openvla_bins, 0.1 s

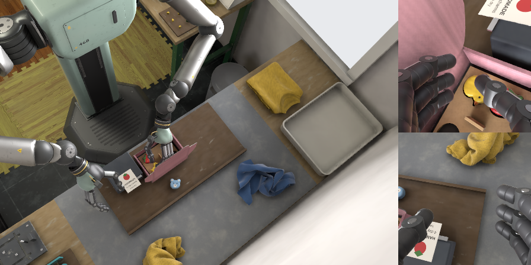R -302 219 1248, 49 67 56, -61 72 -33, 70, tips 0 -44 145, 23 43 147, 0 43 146, -23 43 147. L -168 112 1429, -18 93 31, -89 -29 35, 21, tips 0 20 145, 23 -18 146, 0 -19 147, -23 -19 147. Base. Camera 1484, 11 -34 -93

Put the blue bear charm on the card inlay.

128 128 128 128 128 128 142 128 128 128 128 128 128 128 128 128 128 128 128 127 123 117 128 128 130 58 128 131 128 128 126 128 128 125 128 128 126 128 128 128 128
